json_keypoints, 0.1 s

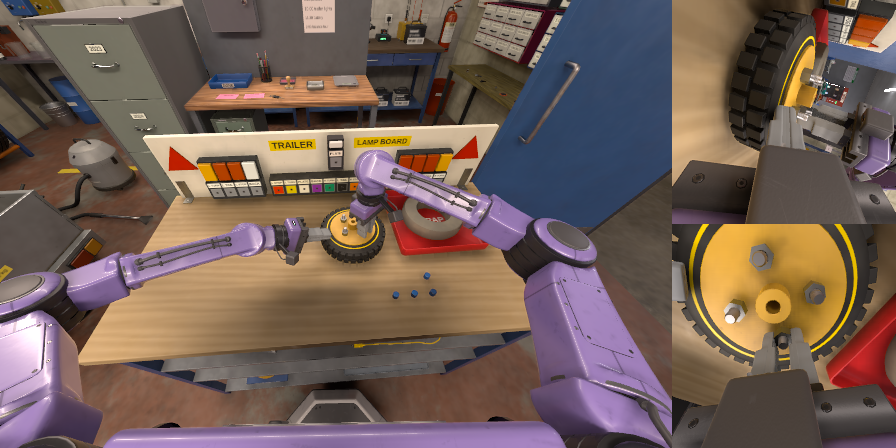R 544 -91 76, 0 0 -100, 71 -70 0, 16. L 541 23 67, 37 -85 -36, 14 -33 93, 0. Base. Head -1 48. Camera 127 -1 568, 67 -1 -74, -1 -100 0
{"right": {"points": [543.8, -90.5, 196.5, 531.4, -78.2, 76.4, 557.0, -103.6, 76.6]}, "left": {"points": [495.9, 125.9, 110.3, 542.0, 20.1, 76.1, 539.1, 26.8, 57.5]}, "base": [0.0, 0.0, 0.000], "head": [-0.014, 0.839]}

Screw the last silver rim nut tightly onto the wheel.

{"right": {"points": [542.4, -86.2, 195.3, 540.7, -76.9, 75.3, 544.1, -96.6, 75.4]}, "left": {"points": [497.4, 125.7, 106.1, 543.3, 20.3, 70.3, 540.2, 27.2, 51.7]}}
